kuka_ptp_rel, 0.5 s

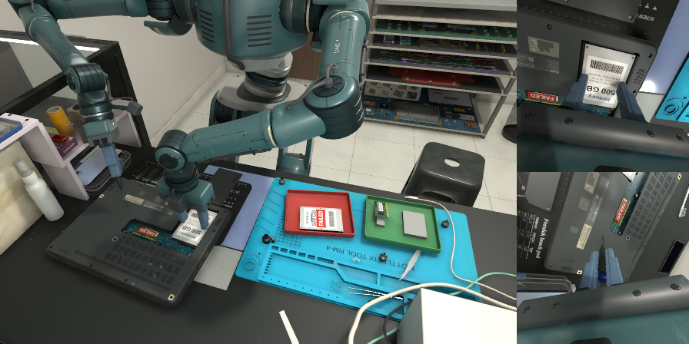R joints 93 64 -113 127 -114 52 -57, 414 -197 129, 33 26 -91, 72 55 42, 10. L joints 80 12 -106 87 -99 72 -105, 427 0 41, -1 0 -100, 5 100 0, 46. Torso joints 412. Base. Camera 824 327 625, -69 -28 -67, -35 94 -3

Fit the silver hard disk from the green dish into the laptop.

R: PTP_REL {A1 -0.05, A2 -0.24, A3 0.00, A4 -0.51, A5 0.40, A6 -0.14, A7 -0.36}
R: GRIP(0.0)
L: PTP_REL {A1 -2.08, A2 -0.83, A3 -0.97, A4 -2.68, A5 -1.09, A6 -1.66, A7 -1.14}
